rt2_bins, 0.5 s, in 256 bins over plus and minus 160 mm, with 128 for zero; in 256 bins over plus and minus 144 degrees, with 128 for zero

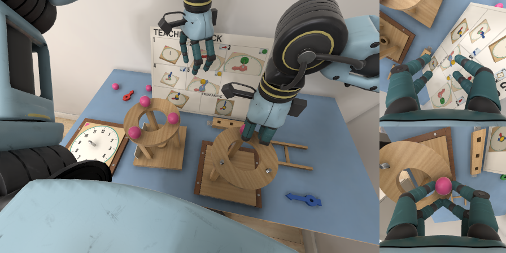R 340 -56 203, 0 -9 -100, 100 -2 0, 21, tips 18 -17 130, 19 20 131, -19 5 126, -19 -5 126. L 483 149 250, 1 -1 -100, 69 72 0, 42, tips 19 29 131, 19 -29 131, -19 -29 131, -19 29 131. Head 21 58. Camera 117 25 517, 49 19 -85, 36 -93 0

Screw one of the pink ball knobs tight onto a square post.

0 120 140 128 128 128 73 240 128 128 128 128 128 128 128 128 128 128 128 128 128 128 128 128 128 128 160 128 128 128 128 128 128 128 128 128 128 128 128 128 128
